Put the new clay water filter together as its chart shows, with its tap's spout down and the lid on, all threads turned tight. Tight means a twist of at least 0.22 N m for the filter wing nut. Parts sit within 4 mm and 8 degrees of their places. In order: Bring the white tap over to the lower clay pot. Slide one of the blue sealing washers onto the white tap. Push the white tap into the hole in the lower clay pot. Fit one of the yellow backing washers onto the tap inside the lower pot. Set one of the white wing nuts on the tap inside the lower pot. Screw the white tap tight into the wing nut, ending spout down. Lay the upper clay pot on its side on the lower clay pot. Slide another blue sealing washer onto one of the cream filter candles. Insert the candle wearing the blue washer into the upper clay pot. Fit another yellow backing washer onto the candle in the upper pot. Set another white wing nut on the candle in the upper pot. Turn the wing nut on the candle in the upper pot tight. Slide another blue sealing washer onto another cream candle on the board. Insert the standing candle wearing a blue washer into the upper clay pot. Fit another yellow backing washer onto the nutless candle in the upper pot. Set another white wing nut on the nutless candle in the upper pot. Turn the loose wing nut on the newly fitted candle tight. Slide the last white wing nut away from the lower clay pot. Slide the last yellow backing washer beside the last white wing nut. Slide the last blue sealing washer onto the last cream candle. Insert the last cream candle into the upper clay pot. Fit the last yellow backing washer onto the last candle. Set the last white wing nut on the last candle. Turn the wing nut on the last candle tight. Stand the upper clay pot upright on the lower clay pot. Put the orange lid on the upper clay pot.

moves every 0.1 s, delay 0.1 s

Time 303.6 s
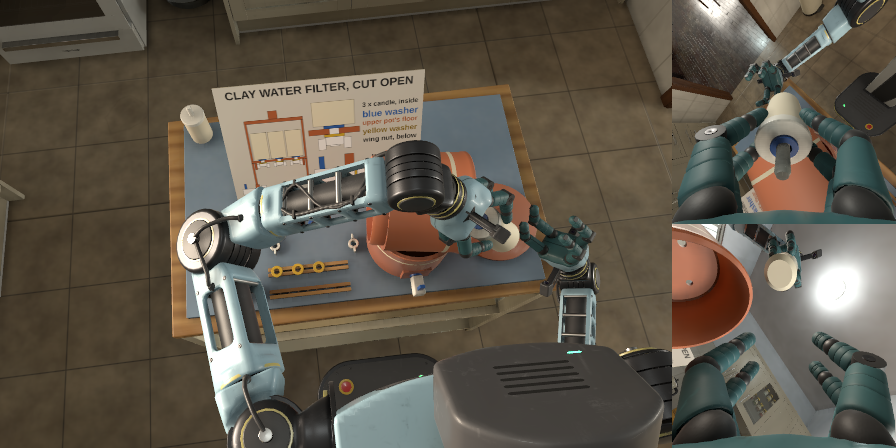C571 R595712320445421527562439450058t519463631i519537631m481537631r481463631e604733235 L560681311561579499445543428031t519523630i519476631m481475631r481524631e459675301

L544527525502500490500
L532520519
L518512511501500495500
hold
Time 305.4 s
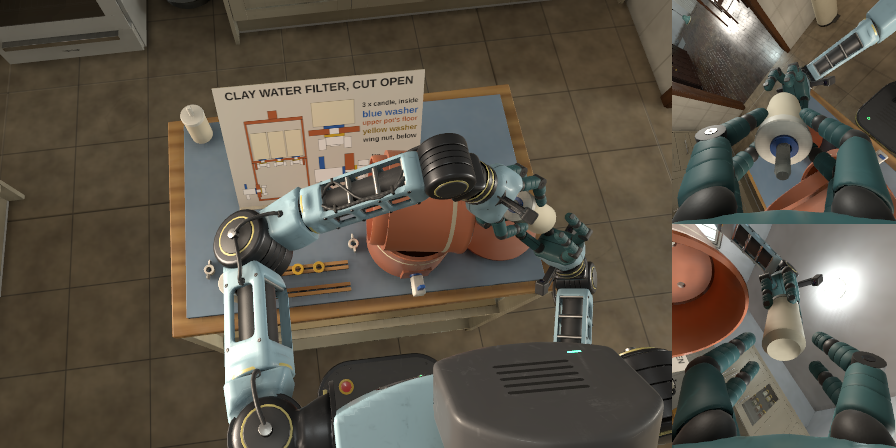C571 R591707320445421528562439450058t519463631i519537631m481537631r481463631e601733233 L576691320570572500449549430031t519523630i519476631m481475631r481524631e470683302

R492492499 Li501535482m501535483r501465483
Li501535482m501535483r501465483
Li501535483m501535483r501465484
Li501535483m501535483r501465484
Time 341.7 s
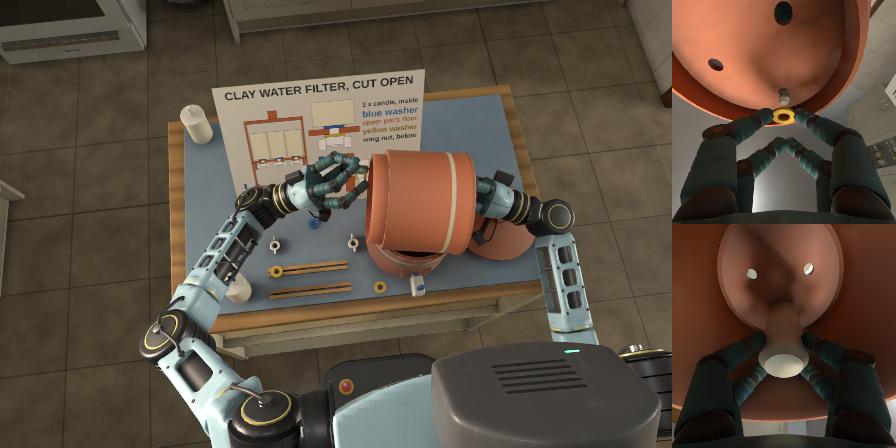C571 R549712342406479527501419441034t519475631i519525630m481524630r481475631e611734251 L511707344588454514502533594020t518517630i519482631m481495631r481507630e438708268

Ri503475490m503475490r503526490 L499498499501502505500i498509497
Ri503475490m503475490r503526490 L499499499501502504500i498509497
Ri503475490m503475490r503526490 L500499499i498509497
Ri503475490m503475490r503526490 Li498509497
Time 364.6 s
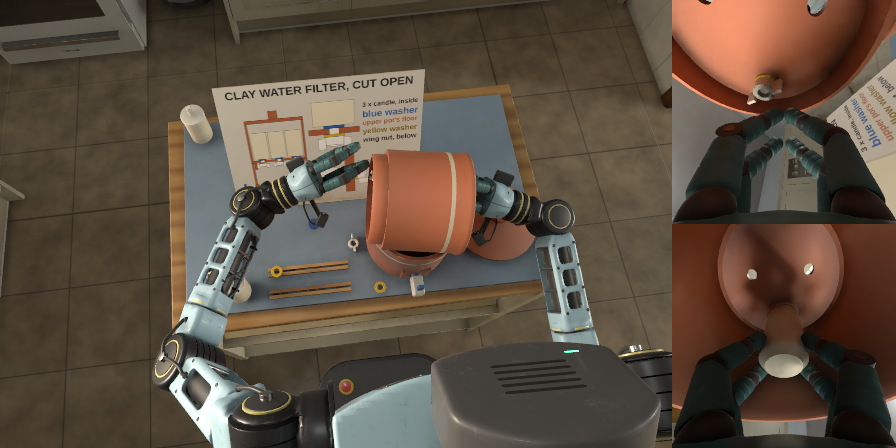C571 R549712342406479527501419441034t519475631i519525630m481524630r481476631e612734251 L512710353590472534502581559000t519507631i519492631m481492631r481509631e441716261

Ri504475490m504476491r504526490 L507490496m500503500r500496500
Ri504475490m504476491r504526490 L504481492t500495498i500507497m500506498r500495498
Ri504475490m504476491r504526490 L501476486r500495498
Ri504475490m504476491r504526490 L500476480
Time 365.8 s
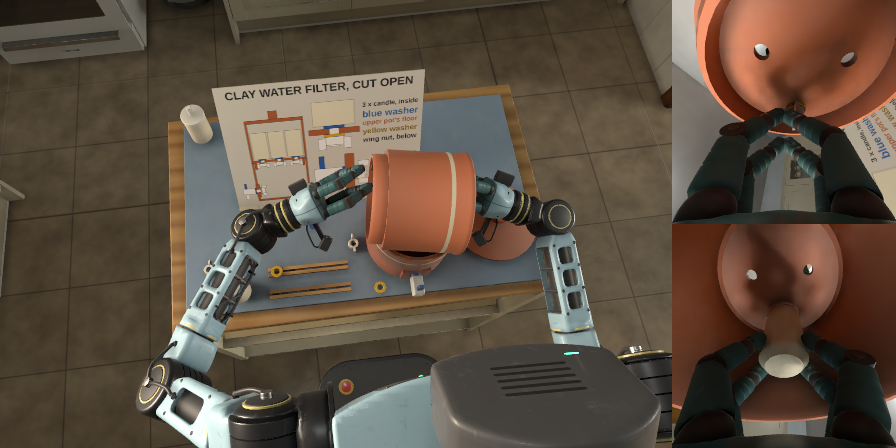C571 R549712341406479527501420441034t519475631i519525630m481524630r481476631e612734252 L513709341590472534502581559000t518504630i519495631m481496631r481505631e436716251

Rt499524491i504465483m504466483r504535482 L503518525
Ri504465483m504466484r504535483 L503506528t500483490i500527482m500525483r500475484
Rt499521493i504468486m504469486r504532485 L503492525t500489494i500518489m500517490r500484490
Rt499522492i504467484m504467485r504533484 L503481520t500496498i500508495m500507496r500494496
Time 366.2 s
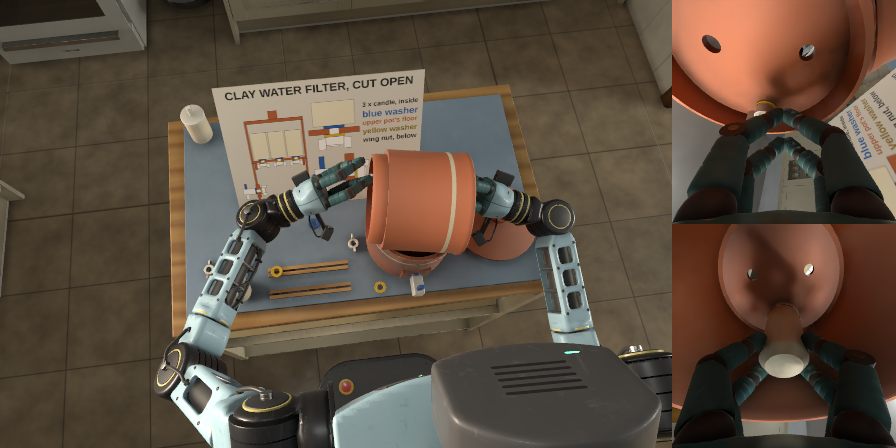C571 R549712341406479527501419441034t519475630i519525630m481524630r481476630e612734252 L514714349590472534503581559000t518504630i519494631m481496631r481506631e441718257

Rt499523492i504465483m504466484r504535483 L502473508t500499499i500503498m500502498r500499498
Rt499518495i504473489m504473490r504527489 L501470497t500499499m500502498
Rt499516495i504475490m504476491r504525490 L500471486m500502498
Ri504475490m504476491r504525490 L500474478i500502499
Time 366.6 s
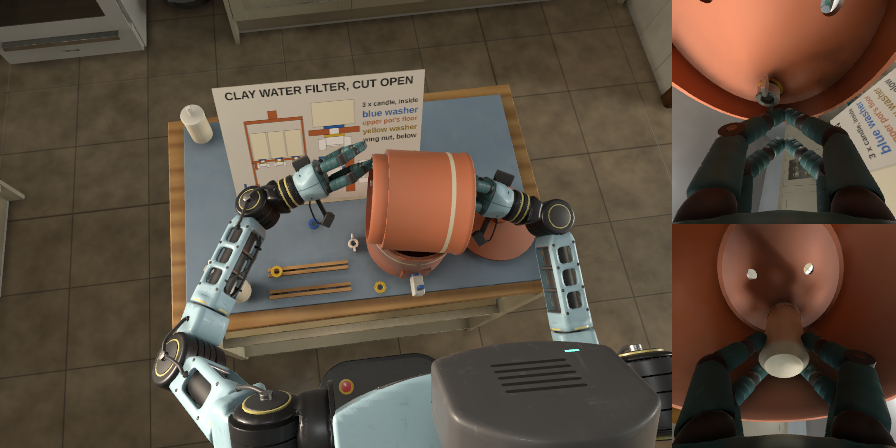C571 R549712342406479527502419441034t519475631i519525630m481524630r481476630e611734251 L514707352590473534502581559000t518507631i519495630m481494630r481508630e441716261

Ri504475490m504476491r504526490 L500482472t500498499
Rt499519494i504471488m504472489r504529488 L500493469
Rt499518495i504473490m504474490r504527489 L500507472
Ri504473490m504474490r504527489 L500518479t500490495i500514493m500514494r500487494
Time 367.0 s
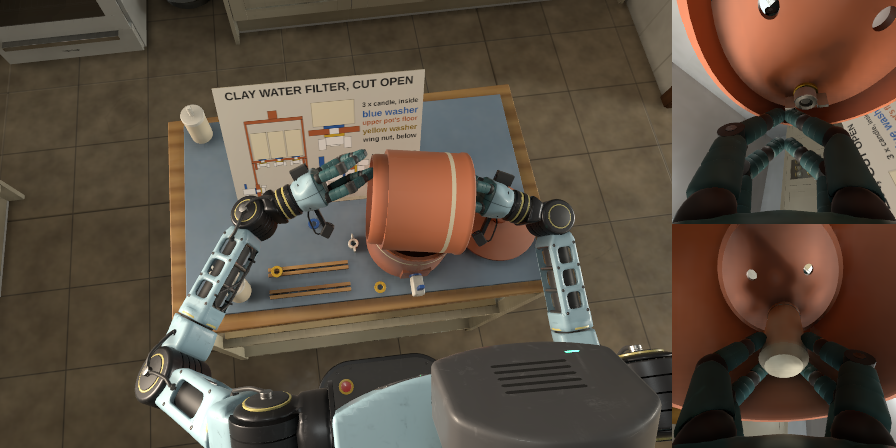C571 R549712341406479526502420441034t519475631i519525630m481524630r481476631e611734252 L514702344590473535502581559000t518508631i519494630m481494630r481507630e435714255

Rt499516495i504475490m504476491r504526490 L501526490t501482490i500524484m500524485r500476486
Rt499519494i504471488m504472488r504529487 L501529501t501481489i500527482m500526483r500474484
Rt499521493i504468486m504469486r504532485 L502529512t501481490i500528482m500527483r500473483
Rt499524491i504465483m504466483r504535482 L503526520t501481489i500529480m500528481r500473482
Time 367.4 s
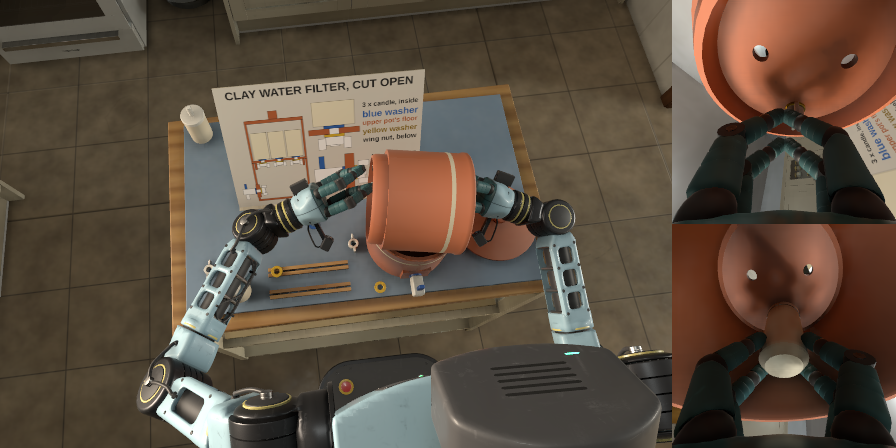C571 R549712341406479527501420441034t519475631i519525630m481524630r481476630e612734252 L513709341590472534502581559000t518504629i519495630m481496630r481506629e436716251

Ri504465484m504466484r504535483 L503517526r500472482
Rt499523492i504465483m504466484r504535483 L503506528t500484491i500526483m500524484r500476485
Rt499520493i504468485m504469486r504532485 L502491523t500490496i500517491m500515492r500485492
Rt499522492i504467484m504467485r504533484 L502481517t500497499i500507497m500506497r500495498
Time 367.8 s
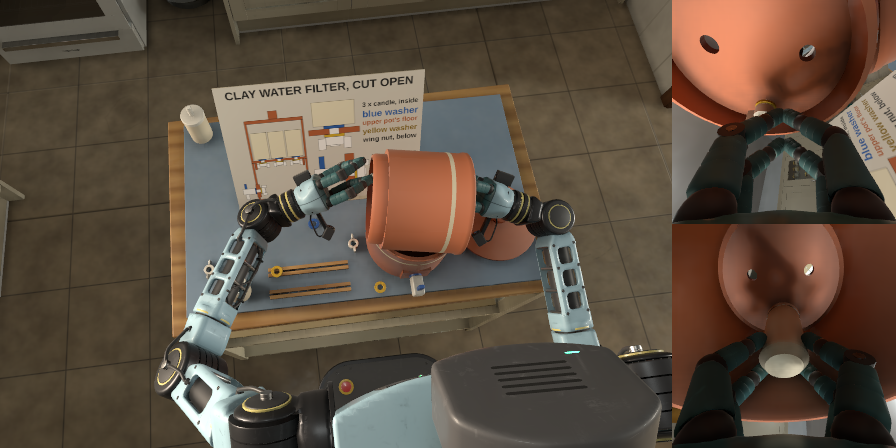C571 R549712341406479527501419441034t519475630i519525630m481524630r481476630e612734252 L514714349590472534503581559000t518504629i519494630m481496630r481506629e441718257

Rt499523492i504465483m504466484r504535483 L502481509t500500499i500502499m500501500r500499500
Rt499517495i504472489m504473490r504527489 Lt500500499m500501499r500499499
Rt499516496i505475490m505476491r505525490
Ri505475490m505476491r505525490
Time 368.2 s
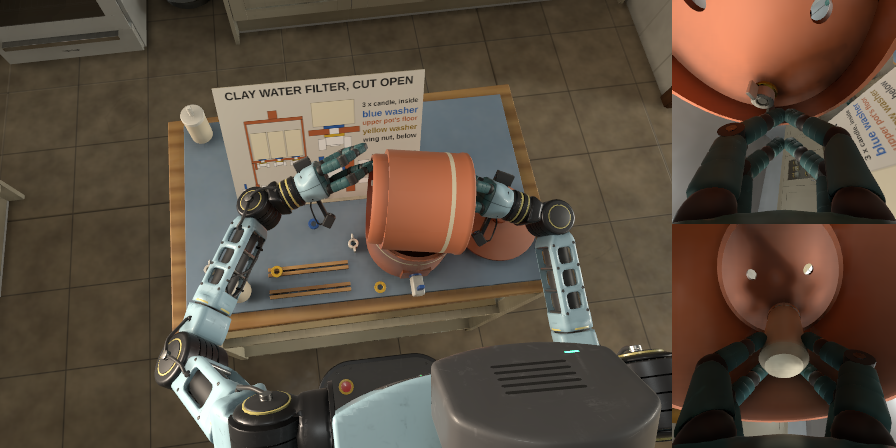C571 R549712341406479527501420441034t519475631i519525630m481524630r481476630e611734251 L515710352590472534502581559000t518507630i519495630m481494630r481508630e441716261

Ri505475490m505476491r505525490 Li500501499
Ri505475490m505476491r505525490
Ri505475490m505476491r505525490 L500494497t500502501i500496501m500498501r500502501
Ri505475490m505476491r505525490 L501486494
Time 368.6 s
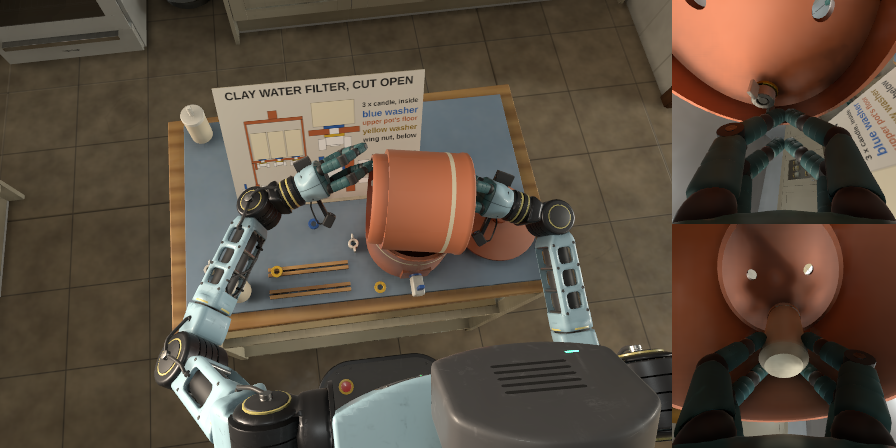C571 R549712341406479527501419441034t519475631i519525630m481524630r481476630e611734251 L515709352590472534502581559000t518507630i519494630m481494630r481508630e441716261

Rt499517495i505475490m505476491r505526490 L500478488m500499501r500501501
Ri505475490m505476491r505526490 L501475482i500497502m500500501r500499501
Ri505475490m505476491r505526490 L500479475t500499500m500501500
Rt499519494i504471489m505472489r505529488 L500488471t500504500i500492502m500499500r500497500
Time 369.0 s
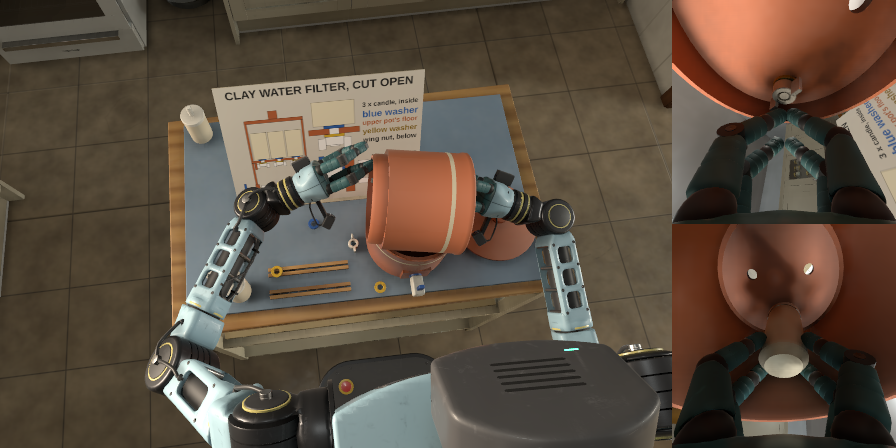C571 R549712342406479526502420441034t519475631i519525630m481524630r481476631e611734251 L514704349590473535502581559000t518510631i519495629m481493631r481509631e438715259

Rt499521492i504468486m504469486r504532485 L500501471t500499498i500500499m500506497r500495497
Rt499517495i505475491m505476491r505526490 L499514476t500490493i500514491m500518490r500483490
Ri505475491m505476491r505526490 L500524485t501480489i500526483m500528482r500474483
Ri505473490m505474490r505527489 L501529496t501483491i500524484m500528481r500473482
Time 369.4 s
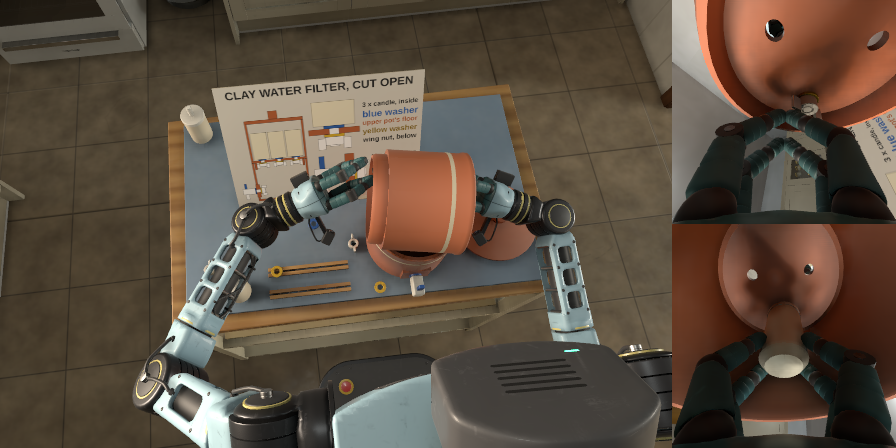C571 R549712342406479526501420441034t519475631i519525630m481524630r481476630e612734252 L514704341590472535502581559000t518507628i519496628m481495630r481506630e435714252

Rt499520493i504470487m505470487r504531486 L502530508t501484492
Rt499522492i504467485m504467485r504534484 L502527517i500524485m500527482
Rt499523491i504465483m504466483r504535482 L502520523
Ri504465483m504466483r504535483 L503510527i500524485r500474483
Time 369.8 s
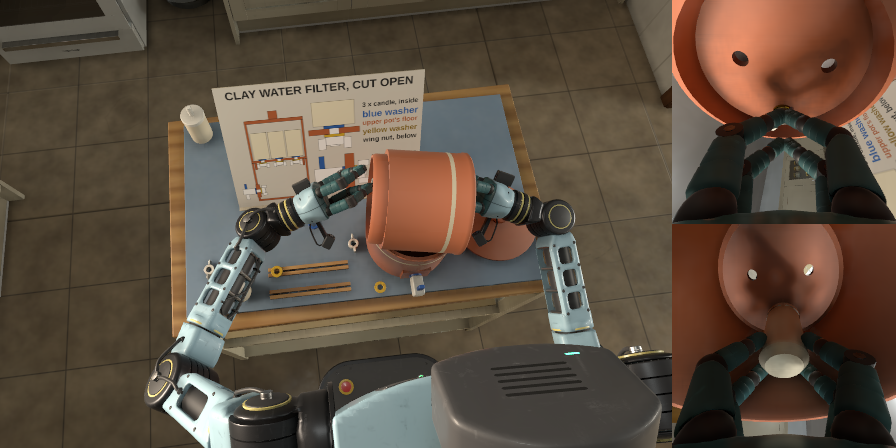C571 R549712341406479527501420441034t519475631i519525630m481524630r481476630e612734252 L514713343590472534503581559000t519506628i519496628m481495630r481505630e438717253

Rt499520493i504468486m505469486r504532486 L503497526t500491496i500516491m500519489r500482489
Rt499522493i504467485m504467485r504533485 L503484522t500497499i500507497m500509495r500491495
Rt499523492i504465483m504466484r504535483 L502475512t500503501i500498501m500500499r500501499
Ri504465483m504466484r504535483 L501471500t500503501i500497501m500500499
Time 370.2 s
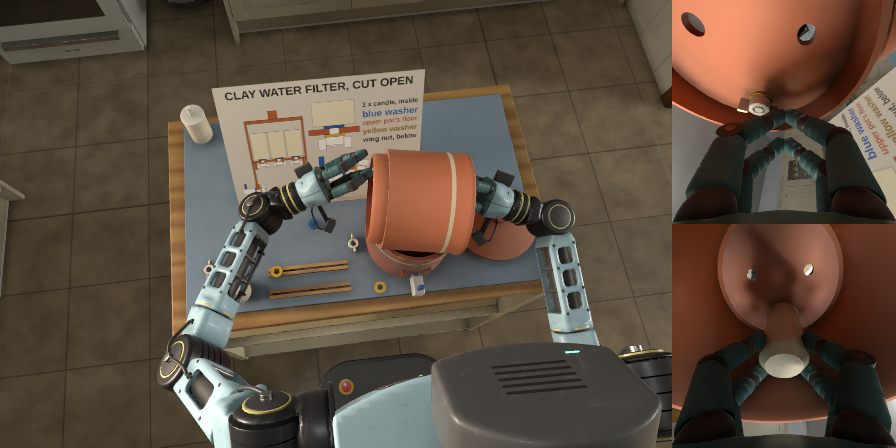C571 R549712342406479527501419441034t519475631i519525630m481524630r481476630e612734251 L515712352590472534503581559000t519507629i519495628m481495630r481506630e442717260

Rt498520493i505468486m505469486r505531486 L501471489
Rt498516495i505475490m505476490r505525490 L500472480e487495486
Ri505475490m505476490r505525490 L500479474t500496498i500502499m500506497r500494497
Rt499517495i505473489m505474490r505527489 L500489470i500502499m500507497r500493497
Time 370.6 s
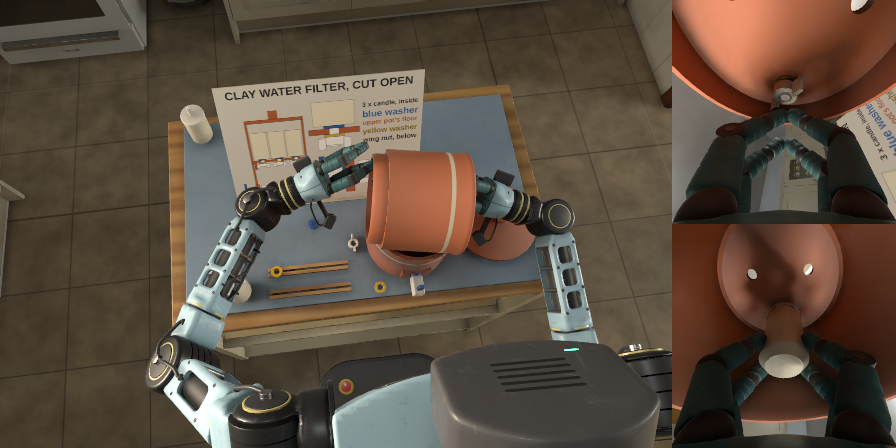C571 R549712342406479526502420441034t519475631i519525630m481524630r481476630e611734251 L515703349590473535502581559000t519510630i519496628m481494629r481508629e439715259

Rt499520494i505470487m505470488r505530487 L500503471t500494497i500505497m500510495r500490495
Rt499516495i505475490m505475490r505525490 L500515476t500500501i500497501m500501500r500499500
Ri505475490m505475490r505525490 L501524485t500496499i500502499m500505498r500495498
Rt499519494i505471488m505472488r505529488 L502529497t501496499i500505498m500507497r500493497
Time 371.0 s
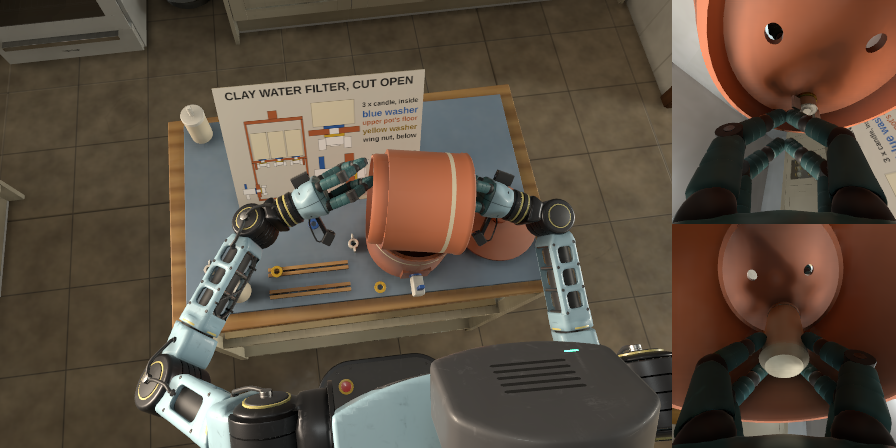C571 R549712342406479526501420441034t519475631i519525630m481524630r481476630e612734252 L514704341590473535502581559000t518508629i519495628m481494629r481507629e435715252

Rt499521493i505468486m505468486r505532486 L503529509t501495498i500508497m500509496r500491496
Rt499523491i504465483m504465483r504535483 L503527518t501495499i500509497m500511496r500489496
Ri504465483m504465483r504535483 L503520524t500494498i500511496m500512495r500488495
Rt499523492i504465483m504465483r504534483 L503509528t500494498i500513495m500513494r500487495
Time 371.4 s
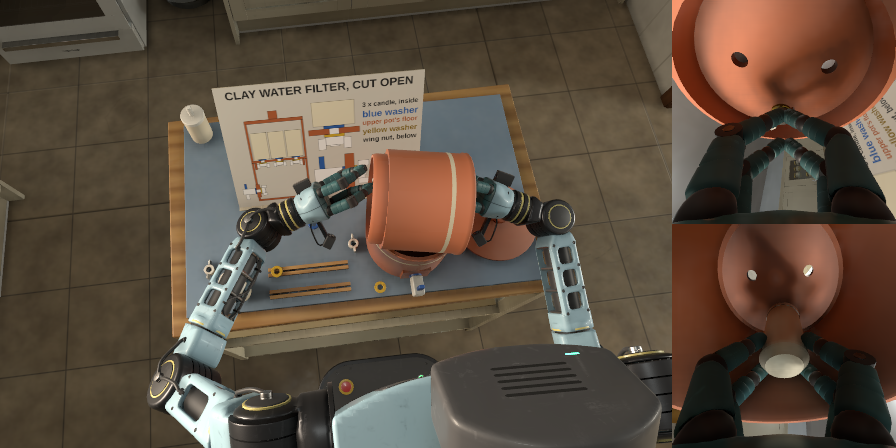C571 R549712341406479527501420441034t519475630i519525630m481524630r481476630e612734252 L515713343590472534503581559000t519506629i519494629m481495630r481507629e439718253

Rt499520493i505468486m505469486r505531486 L503496526t500499500i500503499m500504498r500496499
Rt499517495i505473489m505473489r505526489 L502484520t500501500i500501499m500502499r500499499
Rt499519494i505470487m505470487r505530487 L502480512t500501500m500501499
Rt499522493i504466485m504467485r504533485 L501483506i500501500m500502499r500498499
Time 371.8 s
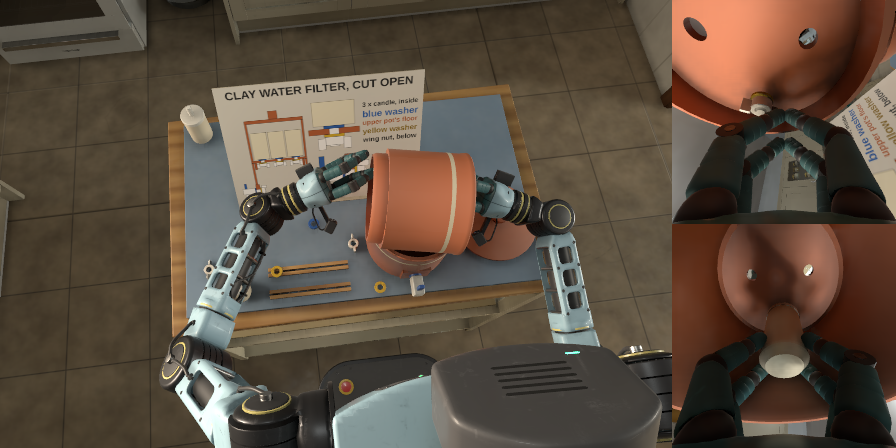C571 R549712342406479527501419441034t519475630i519525630m481525630r481476630e612734252 L516712351590472534503581559000t519508630i519495629m481494630r481508630e443718260

Rt499523492i504465483m504465483r504534483 Li500499501
Ri504465483m504465483r504534483
Ri504465483m504465483r504534483
Ri504465483m504465483r504534483
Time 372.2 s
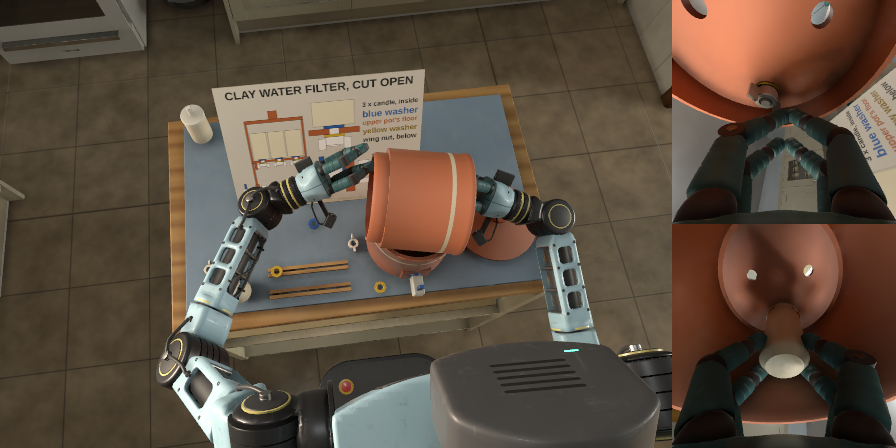C571 R549711342406479527501419441033t519476630i519525630m481524630r481476630e612734251 L515710352590473534502581559000t519510630i519498627m481494630r481508630e442717261

Ri504465483m504465483r504534483 L501496499t500498499i500496502
Ri504465483m504465483r504534483 L498496499499500500500t500500499i500494503m500500499r500499500
Ri504465483m504465483r504534483 L495496498497502500500t500503500i500489503m500495500r500504500
Ri504465483m504465483r504534483 L494497495490508501500t500505501i500486503m500492501r500506501
Ri504465483m504465483r504534483 L494498491482516502500i500486503r500506501
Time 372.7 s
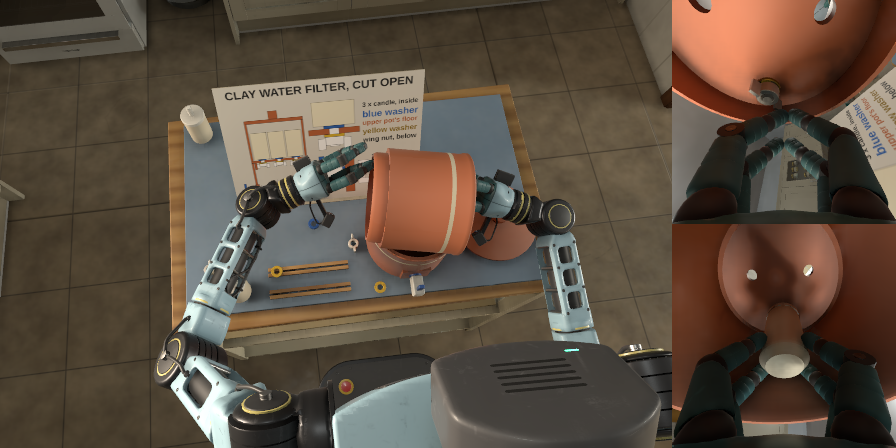C571 R549711342406479527501419441033t519476630i519525630m481524630r481476630e612734251 L514709352590474534502582558000t519512630i519496628m481492630r481509630e441716261

Ri504465483m504465483r504534483 L497500487473523505500i500489503
Ri504465483m504465483r504534483 L499501485467527508500i500497501
Ri504465483m504465483r504534483 L501500484463528511500t500499500
Ri504465483m504465483r504534483 L501500485463526513500i500501500
